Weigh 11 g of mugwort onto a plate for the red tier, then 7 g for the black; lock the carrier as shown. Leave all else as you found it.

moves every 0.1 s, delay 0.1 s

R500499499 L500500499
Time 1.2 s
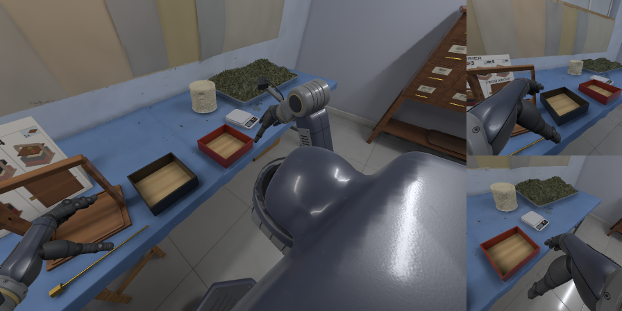C545 R524589370456589509529504596096t515488623i521606624m504606625r487607622l472604602e570608313 L425592288539569561557534425096t515512623i521394624m504394625r487393622l472396602e448634213 E449545

E509499
E531498
E562495
L500499498 E594493
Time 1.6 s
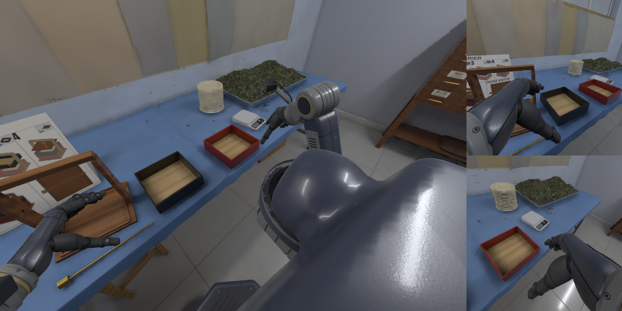C545 R534589368457589512536505593096t515488623i521606624m504606625r487607622l472604602e576608308 L430592293544569558551534421096t515512623i521394624m504394625r487393622l472396602e446634216 E453545

E621491
E638489
E643489
E636489
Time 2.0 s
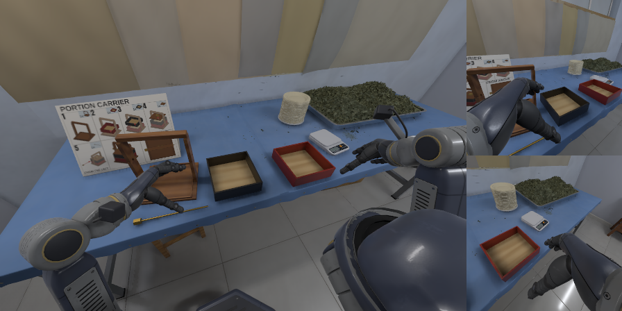C543 R599590331469589532578505562096t515488623i521606624m504606625r487607622l472604602e606609259 L471592320567569528504534406096t515512623i521394624m504394625r487393622l472396602e447635245 E483542

E618491
E590493
E554496
hold
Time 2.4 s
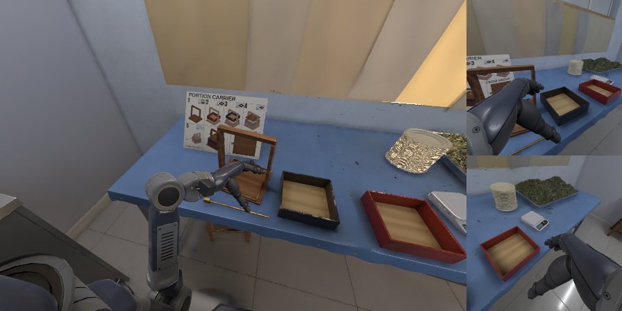C540 R636590271488589543598505517096t515488623i521606624m504606625r487607622l472604602e607610205 L518593322572569493459534416096t515512623i521394624m504394625r487393622l472396602e461636268 E512540

hold
hold
hold
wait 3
Le506499498
